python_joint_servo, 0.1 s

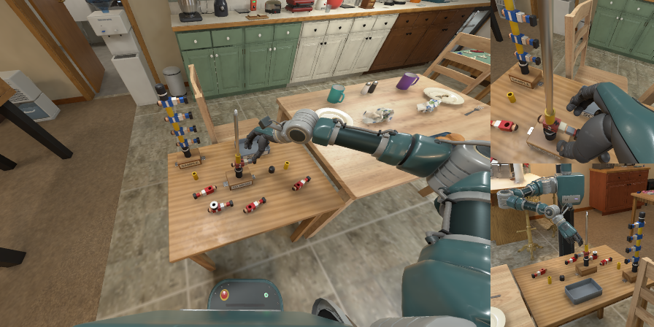R joints 85 49 -94 108 75 -40 54, 544 -22 209, -16 43 -89, 95 32 -2, 48, tips 15 15 125, 24 78 125, 7 78 126, -10 40 66, -21 39 59. Torso joints 641. Base. Head 0 51. Camera 130 -3 657, 62 1 -78, 1 -100 0
arm.servo_j([1.478, 0.862, -1.645, 1.877, 1.312, -0.693, 0.949])
arm.gripper.move(0.048)
arm.move_thumb(0.015, 0.015, 0.125)
arm.move_index(0.024, 0.078, 0.125)
arm.move_middle(0.007, 0.078, 0.126)
arm.move_ring(-0.010, 0.040, 0.066)
arm.move_little(-0.021, 0.039, 0.059)
torso.move(0.641)
base.move(0.000, 0.000, 0.000)
head.move(0.007, 0.894)

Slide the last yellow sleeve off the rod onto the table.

arm.servo_j([1.496, 0.813, -1.628, 1.828, 1.326, -0.714, 0.970])
arm.move_little(-0.022, 0.039, 0.059)
